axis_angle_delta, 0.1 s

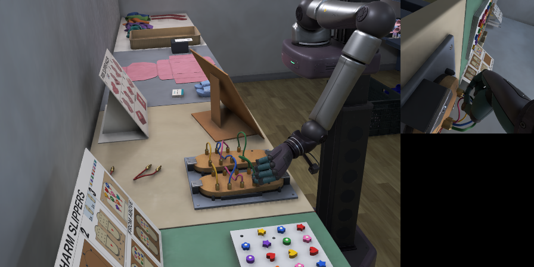R 378 409 60, 89 -24 -39, 26 97 0, 0, tips 18 37 106, 20 49 107, 7 44 64, -10 41 57, -21 41 52. Base. Camera 629 1441 689, -10 -90 -42, -99 13 -4

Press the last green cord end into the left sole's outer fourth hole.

position: -0.2 -0.1 -0.8; rotation: -0.71 0.68 -0.18 0.3; thumb: 0.2 1.9 -1.2; index: 0.4 -1.8 -1.4; middle: 0.0 0.0 -0.1; ring: 0.0 0.1 -0.1; little: 0.0 0.0 0.0
base: 0.0 0.0 0.0
